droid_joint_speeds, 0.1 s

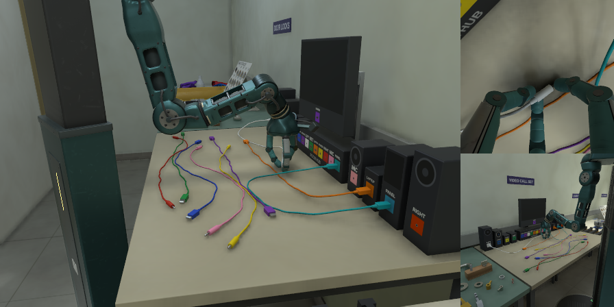R joints 35 3 109 20 -77 151, 406 -182 867, 1 1 -100, -100 8 0, 20, tips 0 -12 153, 31 18 152, -7 4 152. Torso joints 735. Base. Camera -306 -850 1210, 58 75 -30, 79 -62 -3

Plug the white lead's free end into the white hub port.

[-0.08, 0.04, -0.04, -0.12, -0.04, 0.06, 0.86, 0.000, 0.000, 0.000, 0.000, 0.000, 0.000, 0.000, 0.000, 0.000, 0.000, 0.000, 0.000, 0.00]
